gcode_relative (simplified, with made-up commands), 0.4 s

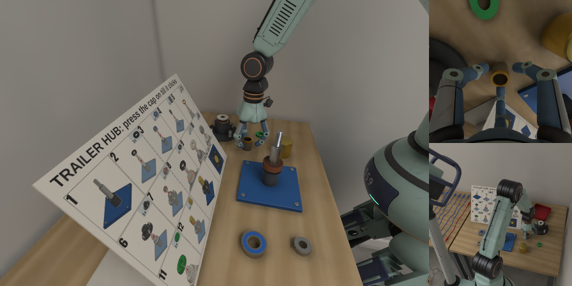R 419 -110 32, 0 0 -100, -40 92 0, 48, tips 0 -32 146, 28 16 146, -28 16 146. Base. Camera 412 484 418, 17 -81 -56, -98 -21 1

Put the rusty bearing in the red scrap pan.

G91 G1 X-6.5 Y13.6 Z61.3 A0.0 B0.0 C0.0 S55.1
M100 (thumb) 0.0 -2.7 0.0
M100 (index) 1.3 0.6 0.0
M100 (middle) -2.7 1.3 0.1
